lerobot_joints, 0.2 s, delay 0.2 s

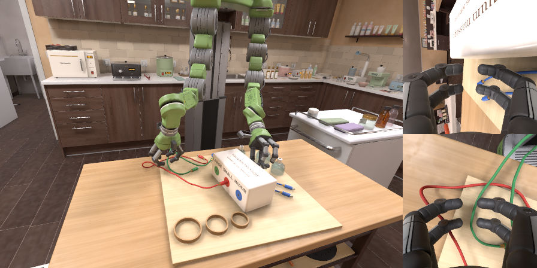R joints 49 8 24 64 119 135 -11, 315 -542 36, -25 1 -97, 1 100 0, 20, tips 19 -18 130, 18 18 130, -18 18 130, -18 -20 131. L joints -47 40 -12 51 141 23 -139, 613 -305 98, 73 -51 -46, -47 12 -88, 20, tips 19 19 131, 18 -18 130, -18 -18 130, -18 18 130. Torso joints 844. Base. Camera 947 -858 479, -72 56 -41, 60 80 5
{"right_j1.pos": 49.2, "right_j2.pos": 8.4, "right_j3.pos": 24.3, "right_j4.pos": 64.0, "right_j5.pos": 118.5, "right_j6.pos": 134.8, "right_j7.pos": -11.1, "right_grip.pos": 16, "right_thumb_x.pos": 18.5, "right_thumb_y.pos": -17.8, "right_thumb_z.pos": 130.2, "right_index_x.pos": 18.4, "right_index_y.pos": 18.3, "right_index_z.pos": 130.3, "right_middle_x.pos": -18.4, "right_middle_y.pos": 18.0, "right_middle_z.pos": 130.4, "right_ring_x.pos": -18.4, "right_ring_y.pos": -20.1, "right_ring_z.pos": 130.8, "left_j1.pos": -46.9, "left_j2.pos": 39.6, "left_j3.pos": -11.9, "left_j4.pos": 51.4, "left_j5.pos": 141.1, "left_j6.pos": 22.7, "left_j7.pos": -138.6, "left_grip.pos": 16, "left_thumb_x.pos": 18.7, "left_thumb_y.pos": 18.5, "left_thumb_z.pos": 130.5, "left_index_x.pos": 18.4, "left_index_y.pos": -17.8, "left_index_z.pos": 130.4, "left_middle_x.pos": -18.4, "left_middle_y.pos": -17.8, "left_middle_z.pos": 130.4, "left_ring_x.pos": -18.4, "left_ring_y.pos": 17.8, "left_ring_z.pos": 130.4, "t1.pos": 843.8, "forward.pos": 0.0, "left.pos": 0.0, "turn_left.pos": 0.0}

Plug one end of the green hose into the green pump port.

{"right_j1.pos": 46.1, "right_j2.pos": -0.4, "right_j3.pos": 33.4, "right_j4.pos": 70.3, "right_j5.pos": 118.9, "right_j6.pos": 136.6, "right_j7.pos": -35.0, "right_grip.pos": 16, "right_thumb_x.pos": 18.7, "right_thumb_y.pos": -17.2, "right_thumb_z.pos": 130.7, "right_index_x.pos": 18.4, "right_index_y.pos": 17.6, "right_index_z.pos": 130.4, "right_middle_x.pos": -18.4, "right_middle_y.pos": 18.3, "right_middle_z.pos": 130.7, "right_ring_x.pos": -18.4, "right_ring_y.pos": -18.3, "right_ring_z.pos": 130.4, "left_j1.pos": -46.9, "left_j2.pos": 39.7, "left_j3.pos": -12.0, "left_j4.pos": 51.2, "left_j5.pos": 141.0, "left_j6.pos": 22.6, "left_j7.pos": -138.5, "left_grip.pos": 16, "left_thumb_x.pos": 18.7, "left_thumb_y.pos": 18.9, "left_thumb_z.pos": 131.2, "left_index_x.pos": 18.4, "left_index_y.pos": -17.8, "left_index_z.pos": 130.7, "left_middle_x.pos": -18.4, "left_middle_y.pos": -17.8, "left_middle_z.pos": 130.7, "left_ring_x.pos": -18.4, "left_ring_y.pos": 17.8, "left_ring_z.pos": 130.7, "t1.pos": 843.8, "forward.pos": 0.0, "left.pos": 0.0, "turn_left.pos": 0.0}
